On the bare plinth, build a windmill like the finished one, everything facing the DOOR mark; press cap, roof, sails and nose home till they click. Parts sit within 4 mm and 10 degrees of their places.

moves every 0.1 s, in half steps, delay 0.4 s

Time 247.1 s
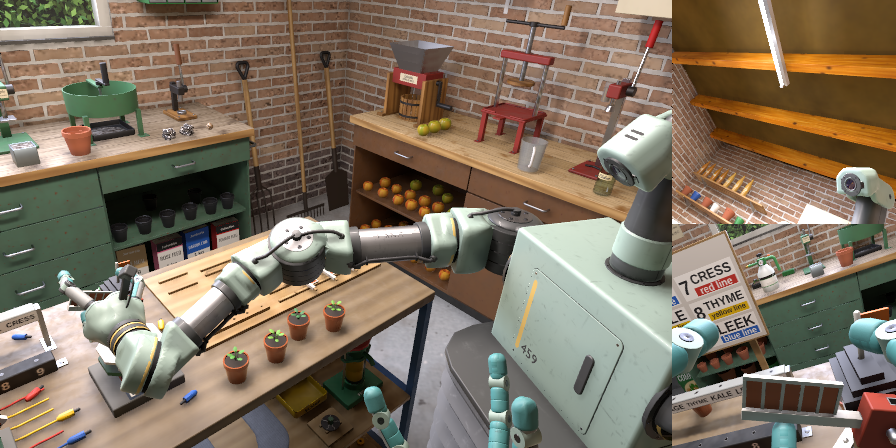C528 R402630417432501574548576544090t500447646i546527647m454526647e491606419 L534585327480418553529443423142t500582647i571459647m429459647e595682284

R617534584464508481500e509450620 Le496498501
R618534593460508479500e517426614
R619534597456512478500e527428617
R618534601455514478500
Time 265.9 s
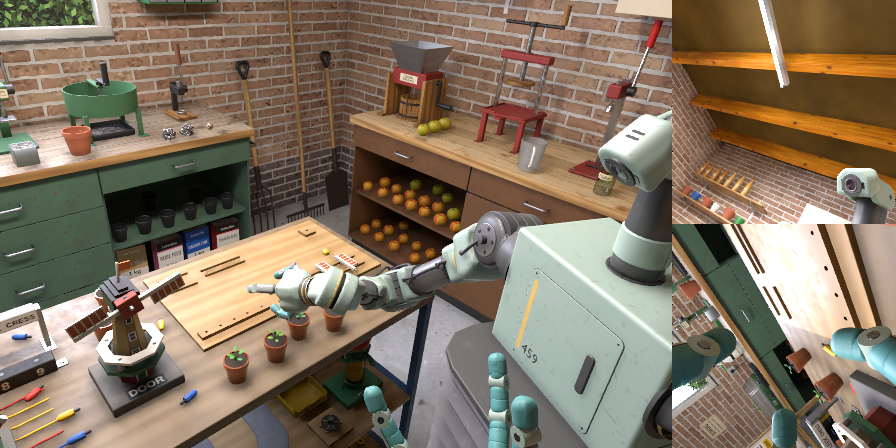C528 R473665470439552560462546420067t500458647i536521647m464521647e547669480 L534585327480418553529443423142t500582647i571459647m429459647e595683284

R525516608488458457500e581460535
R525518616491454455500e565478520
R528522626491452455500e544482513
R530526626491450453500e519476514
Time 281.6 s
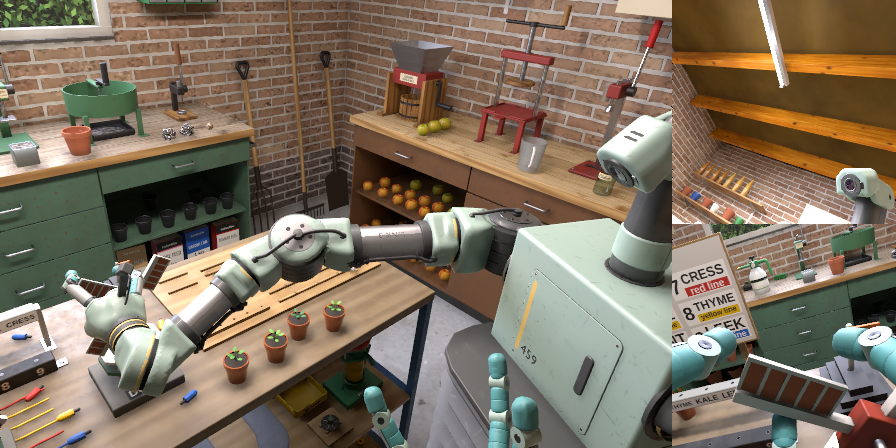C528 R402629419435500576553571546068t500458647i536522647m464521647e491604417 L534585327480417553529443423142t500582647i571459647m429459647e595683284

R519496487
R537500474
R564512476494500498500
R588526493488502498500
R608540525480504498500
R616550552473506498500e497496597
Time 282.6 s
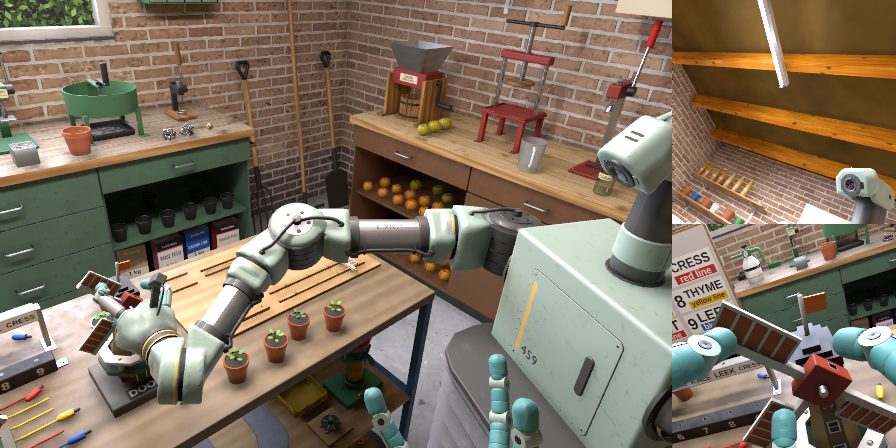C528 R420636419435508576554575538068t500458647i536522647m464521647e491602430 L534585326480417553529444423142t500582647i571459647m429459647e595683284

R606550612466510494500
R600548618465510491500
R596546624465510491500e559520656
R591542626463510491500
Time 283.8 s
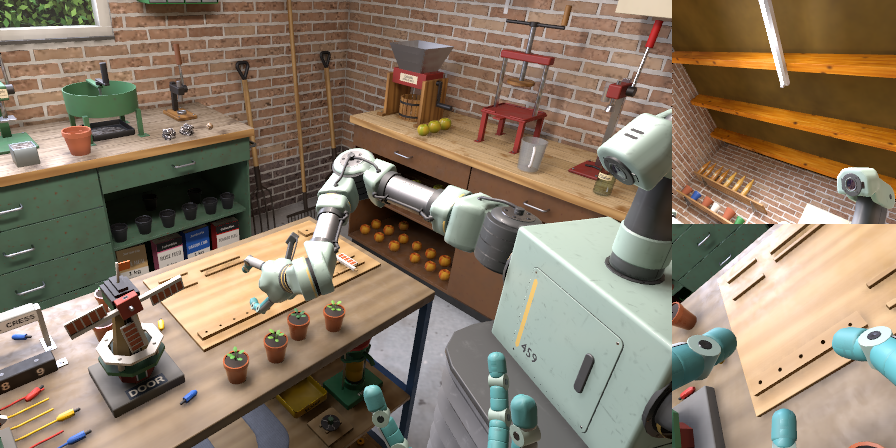C528 R467661473448557564565575486068t500458647i536522647m464521647e518601493 L534585327480418553529443423142t500582647i571459647m429459647e595682284

R564530639464506483500
R564530639464508481500e635516529
R566532639463508478500e614520516
R567532638463508476500
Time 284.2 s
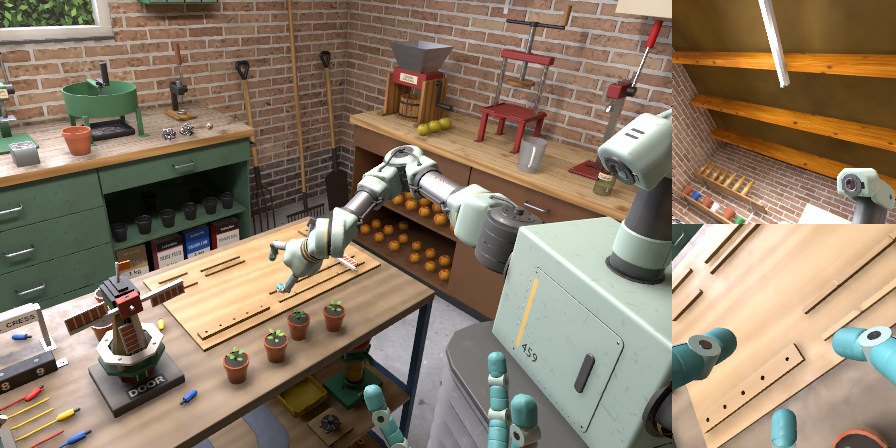C528 R481669499458576550571562466068t500458647i536522647m464521647e556605515 L534585327480418553529443423142t500582647i571459647m429459647e595682284

R567534636463508476500
R570536634464508474500e525508501
R571536629465508472500
R570536620465506470500
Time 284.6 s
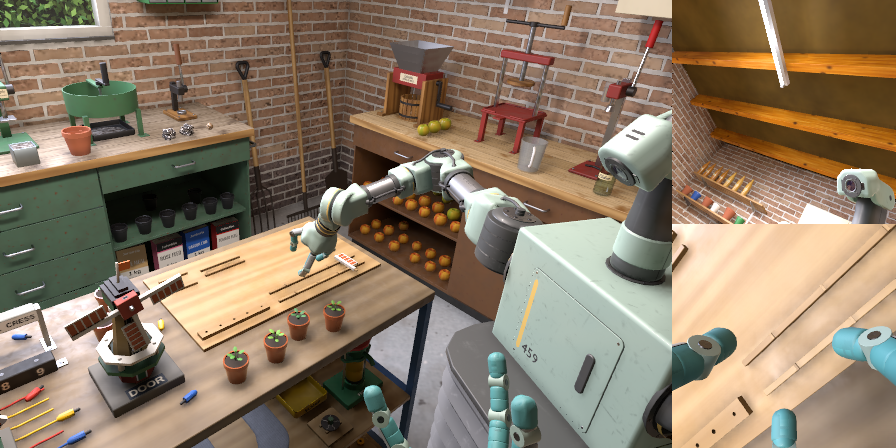C528 R492675523470589534575544450068t500458647i536522647m464521647e577608519 L534585327480418553529443423142t500582647i571459647m429459647e595682284

R565534603471506472500
R555530586476506476500
R544520562482504482500
R533512543487504488500
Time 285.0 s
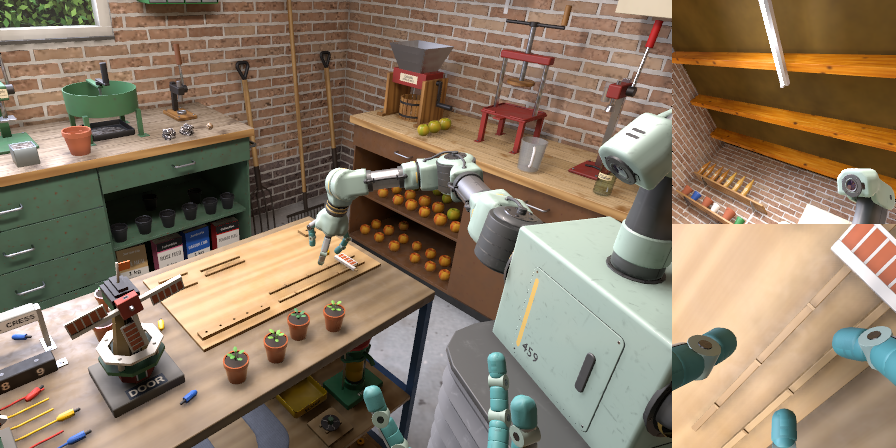C528 R505682545487598514577519440068t500458647i536522647m464521647e579608519 L534585327480418553529443423142t500582647i571459647m429459647e595683284

R520504523
R512500510
R506498502501500498500
hold
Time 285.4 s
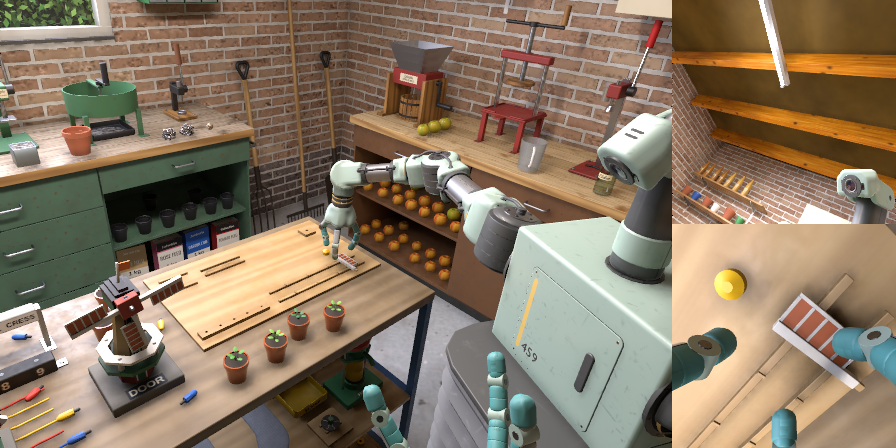C528 R513687557499600501577502436068t500458647i536522647m464521647e570608518 L534585327479418553529443423142t500582647i571459647m429459647e595683284

hold
Rt500510500i501500500m508495500
Rm512493500
Rt500507500
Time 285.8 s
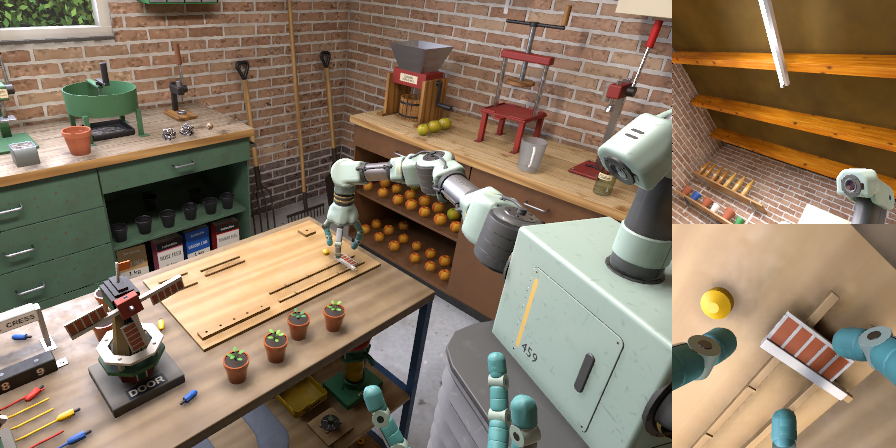C528 R514688558500600500577500436068t500458647i536522647m464521647e568608518 L534585327480418553529443423142t500582647i571459647m429459647e595683284

hold
hold
hold
hold
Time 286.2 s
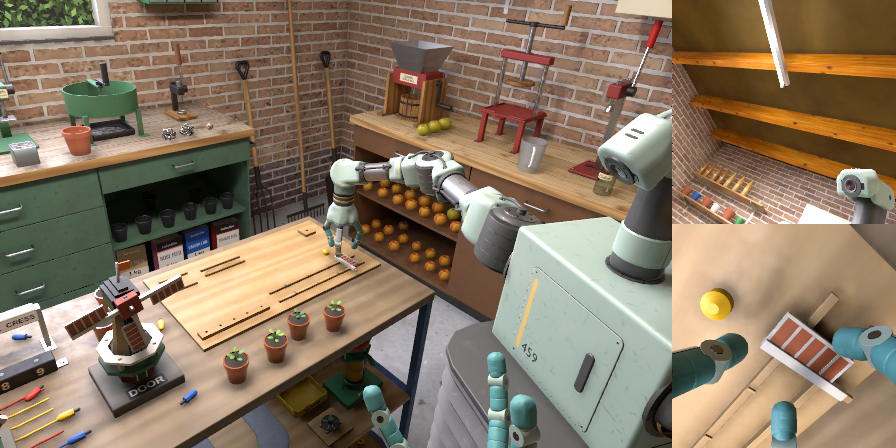C528 R514688558500600500577500436054t500468647i537521647m473515647e568608518 L534585327479418553529443423142t500582647i571459647m429459647e595683284

hold
hold
hold
R503496497
R502494494
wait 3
R504510495
R504524493
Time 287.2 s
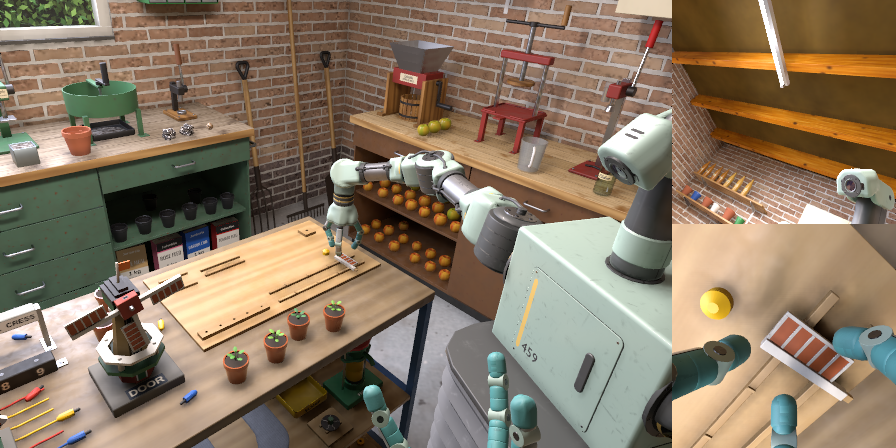C528 R514688558500600500577500436053t500468647i537521647m476514647e569608518 L534585327480418553529443423142t500582647i571459647m429459647e595683284

R507536492
R506538494
R508532494
R511524493
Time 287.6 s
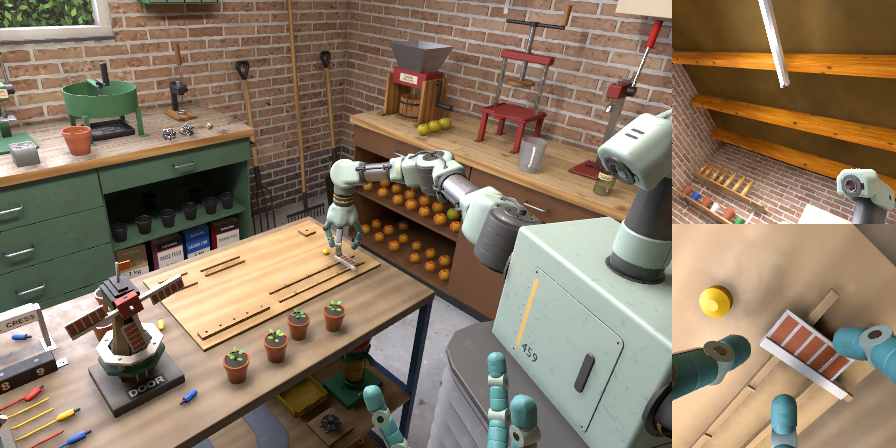C528 R514689557500600500577500436053t500468647i537521647m476514647e568608518 L534585327480418553529443423142t500582647i571459647m429459647e595683284

hold
Re502508501
hold
hold
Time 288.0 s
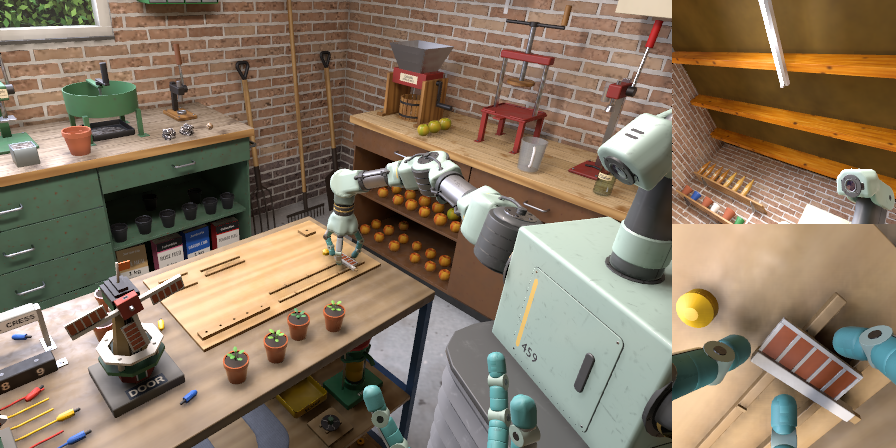C528 R515696556500600500577500436053t500468647i537521647m476514647e567609518 L534585327479418553529443423142t500582647i571459647m429459647e595683284

hold
Ri494497500m503498501
hold
Ri494497500m503498501
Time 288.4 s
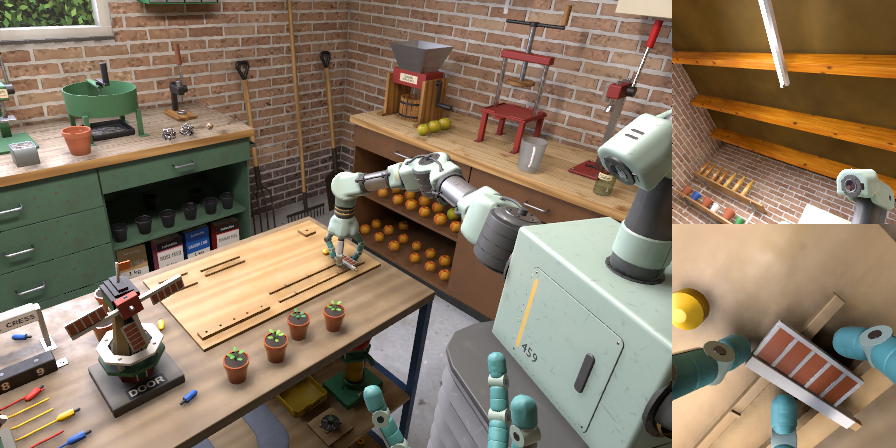C528 R515697556500600500577500436053t500468647i537521647m476514647e568610518 L534585327480418553529443423142t500582647i571459647m429459647e595683284

Ri495496500m505497500
Rm505497499
Rm506497499
Ri496499499m507497498
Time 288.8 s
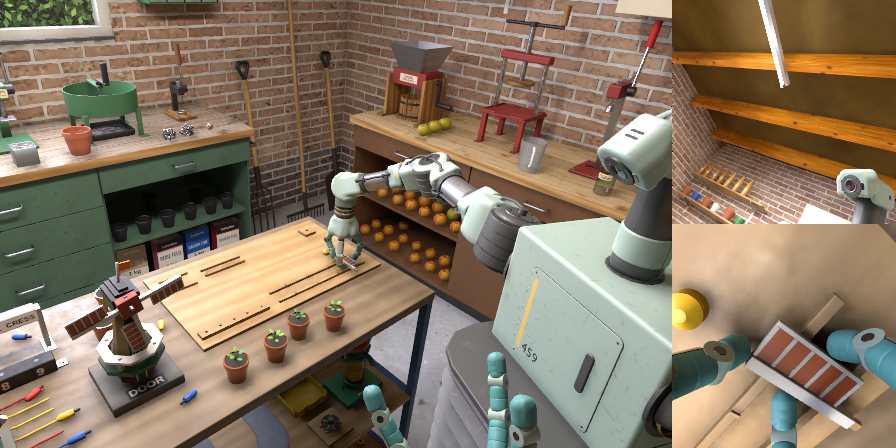C528 R515697556500600500577500436048t500468647i532519647m478513648e568610518 L534585327480418553529443423142t500582647i571459647m429459647e595683284

Ri495499498m507497497
Rt500501499i494499498m507497497
Ri492500498m508497497
Rt500503498i491500498m508498497
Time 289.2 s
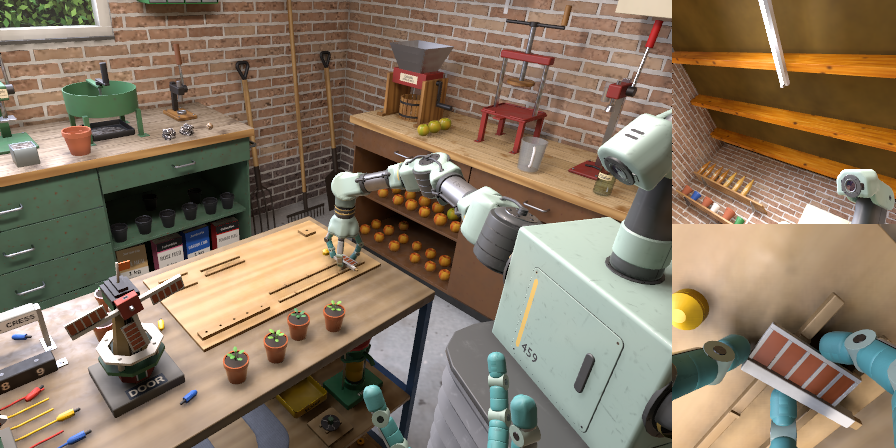C528 R515697556500600500577500436042t500468647i530516647m482510648e568610518 L534585327480418553529443423142t500582647i571459647m429459647e595683284

hold
hold
R498478493502500501500
R490462484503500503500
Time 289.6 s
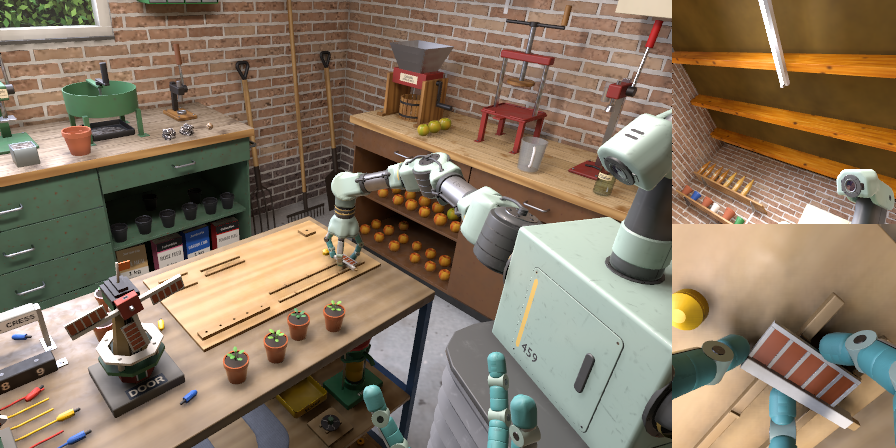C528 R515697556500600500577500436041t500468646i529517647m482509647e568610518 L534585327480418553529443423142t500582647i571459647m429459647e595683284

R468446461508498507500
R447442436513498512500
R427438411518496516500
R417434395521496519500e506494502
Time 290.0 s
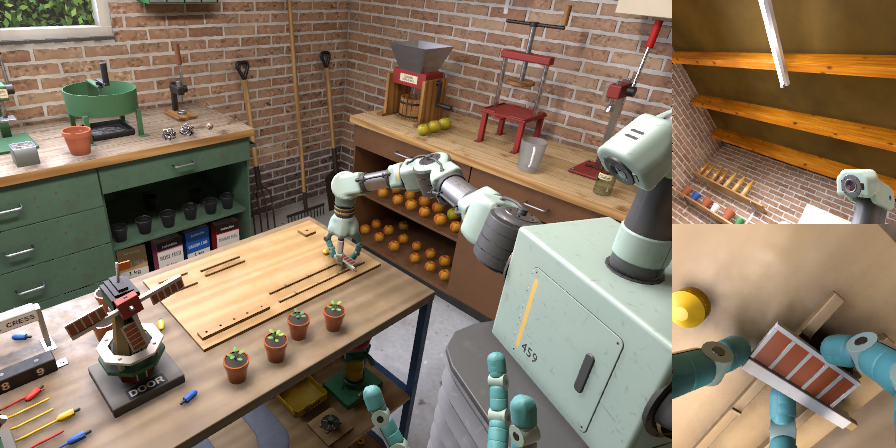C528 R515694555500600501577500436041t500468645i529518647m482509648e569609518 L534585327479418553529443423142t500582647i571459647m429459647e595683284

R414432386525496522500
R415432382526496523500
R420434379528494525500
R425436377530494526500
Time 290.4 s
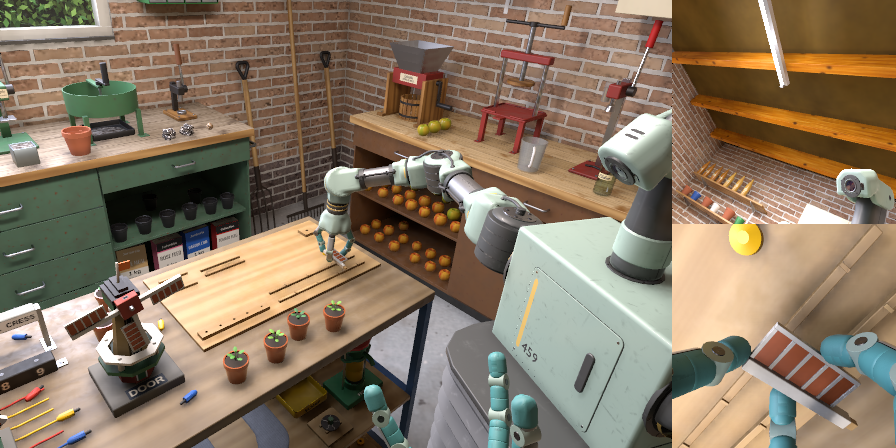C528 R503685543492599510577512438041t500468645i529518647m482509648e573607519 L534585327480418553530443423142t500582647i571459647m429459647e595683284

R429438371532494526500
R434438369534494527500
R437440366535494530500
R441440365535494530500
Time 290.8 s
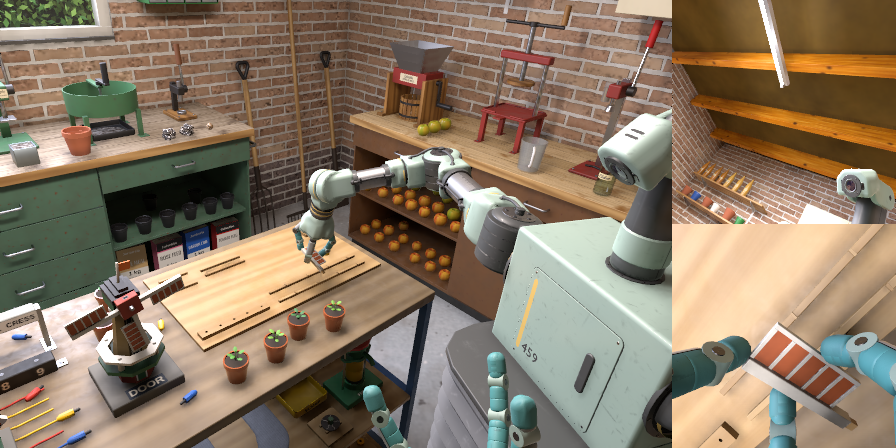C528 R488674524478594526576533444041t500468645i529518647m482509648e570605519 L534585327480418553529443423142t500582647i571459647m429459647e595683284

R444440363537496530500
R446440362537496530500
R446442362539496531500e351492421 Le499500498
R445442364539496531500e345488404
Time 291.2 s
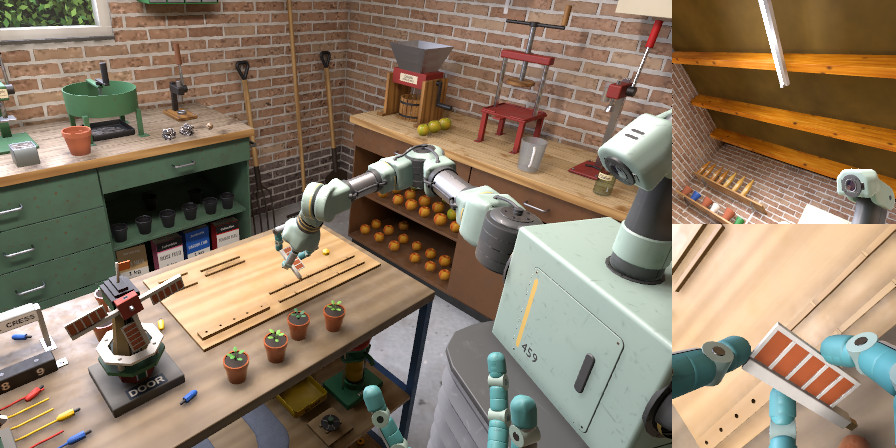C528 R476663502463582543571555456041t500468645i529518647m482509648e555604515 L534585327480418553529443423142t500582647i571459647m429459647e595683284

R440438367539496531500e347480384 Le498498499
R436438367539496531500e356472368 Le496498499
R431438370537496528500e365450348
R425436375535496528500e382434338
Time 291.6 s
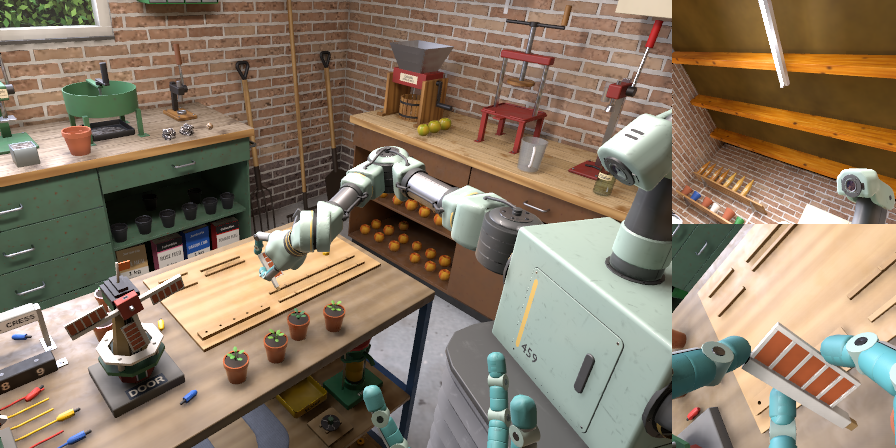C528 R466654479449563559561575473041t500468645i529518647m482509648e531603504 L534585327479418553529443423142t500582647i571459647m429459647e595683284

R421432382534498527500e403420332
R418432387532498525500e423436334
R414432390530500524500e441464346
R411434393527500521500e455486359
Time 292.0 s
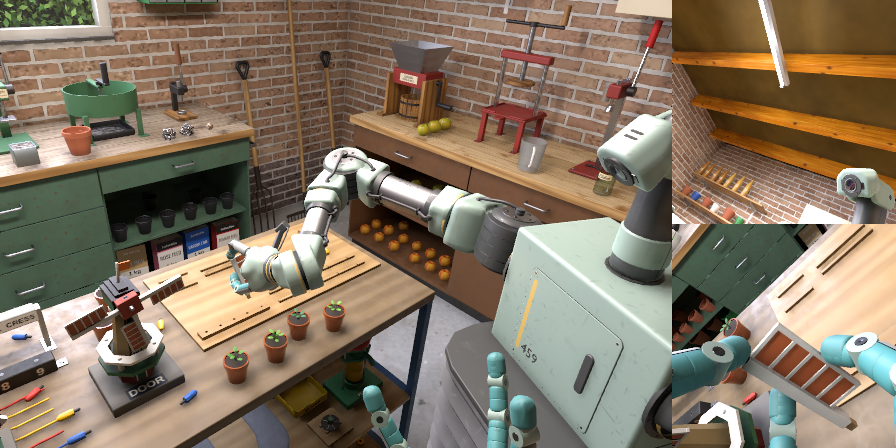C528 R453643458439539568548587492041t500468645i529518647m482509648e508595480 L534585327479418553529443423142t500582647i571459647m429459647e595683284

R410436399523498520500e466504372
R409438407522498517500
R418444420519498514500
R431454439515498511500
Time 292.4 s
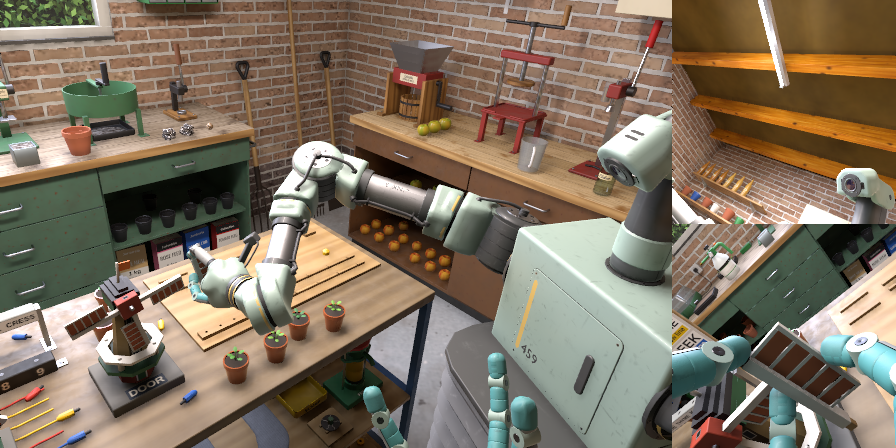C528 R437631439435517574535593509041t500468645i529518647m482509648e496586454 L534585327480417553529444423142t500582647i571459647m429459647e595683284

R449470468510498507500
R464482495e495528484
R479492508e498522501
hold
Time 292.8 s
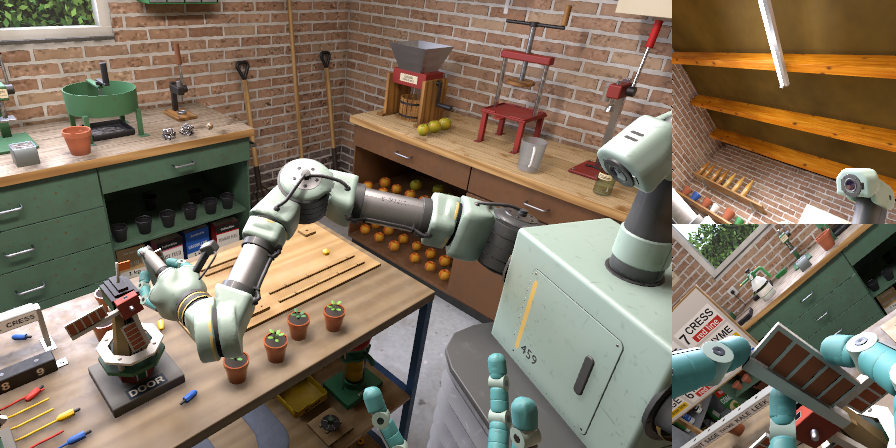C528 R422622425434503575527594521041t500468645i529518647m482509648e492589436 L534585326479417553529444423142t500582647i571459647m429459647e595683284

hold
hold
hold
hold
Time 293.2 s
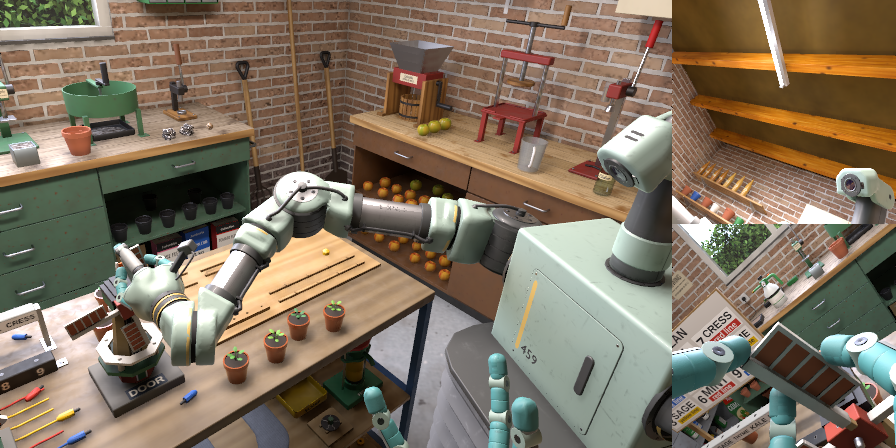C528 R417619424433500575525594523041t500468645i529518647m482509648e492592435 L534585327480417553529443423142t500582647i571459647m429459647e595683284

hold
R506498502
R507498504
hold
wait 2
